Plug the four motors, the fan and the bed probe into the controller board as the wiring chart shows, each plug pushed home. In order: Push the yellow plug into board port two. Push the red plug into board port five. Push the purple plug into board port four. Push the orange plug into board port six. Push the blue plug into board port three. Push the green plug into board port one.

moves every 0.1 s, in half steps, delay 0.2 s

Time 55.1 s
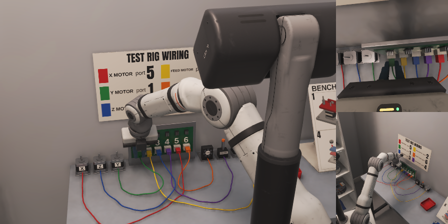C526 R474672528492592539598500520015e533584438

hold
hold
R501500497497500499510
R501500497497500499509
R500500500
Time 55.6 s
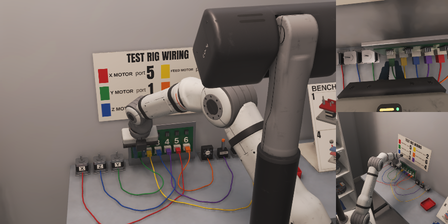C526 R474672528491591541598500520015e533583437

R500500500500500500500
hold
hold
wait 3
R502480492
R503458480500500500540
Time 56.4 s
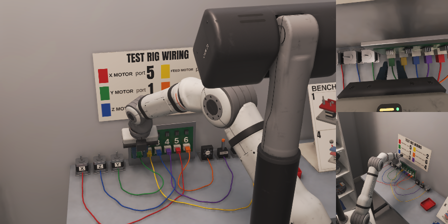C526 R474672528491591540598500520024e533584438

R506428465500500500540
R509412454500500500540
R512402448500500500540
R513400445500500500540
R512402443500500500540
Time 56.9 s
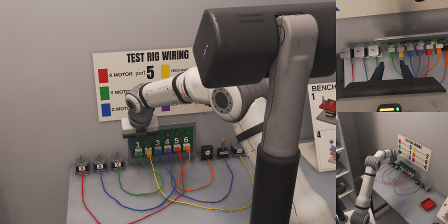C526 R476655519491591540598500520053e538574428

R511408446500500500540
R510426456500500500539
R506450469
R503474485
R502490495
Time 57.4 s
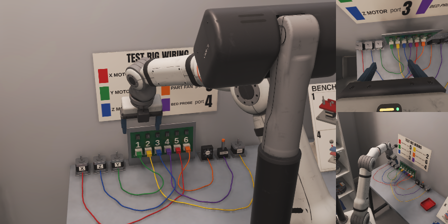C526 R478636507491591540598501521094e545566418

hold
hold
hold
hold
hold
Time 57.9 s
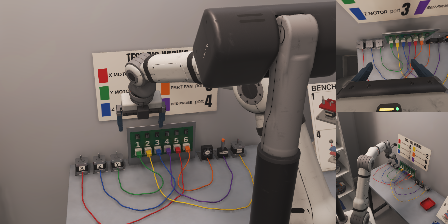C526 R478634506491591540598500521110e546565416

hold
hold
hold
hold
hold
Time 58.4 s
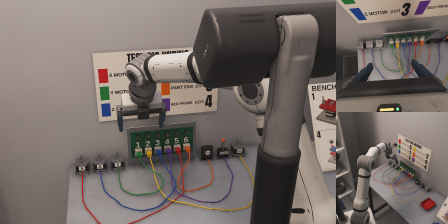C526 R478634506491591540598500521110e546565416

done
